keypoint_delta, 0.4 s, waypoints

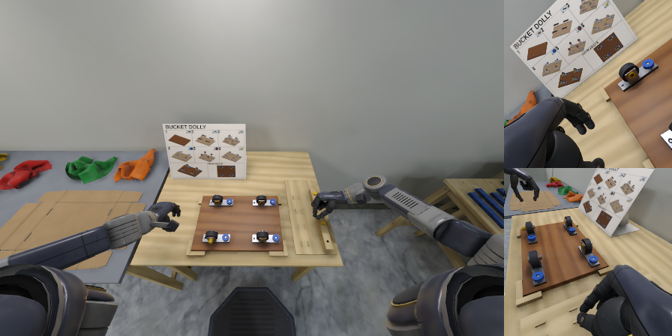R 265 645 308, -36 83 -42, -73 3 68, 0, tips 15 38 125, 17 51 125, 6 43 74, -10 40 66, -21 39 59. L -301 619 270, 0 100 0, 0 0 -100, 42, tips 15 -18 124, 24 -75 125, 6 -76 125, -10 -40 66, -21 -40 59. Base. Head 0 49. Camera 757, 0 75 66, 100 0 0

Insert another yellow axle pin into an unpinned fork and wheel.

R568536498466473481450471508t500487500i498517500m499500501r500500500l500500500 L500500500500500496500500505t500500500i500500500m500500500r500500499l500500500 B500500500 E499500
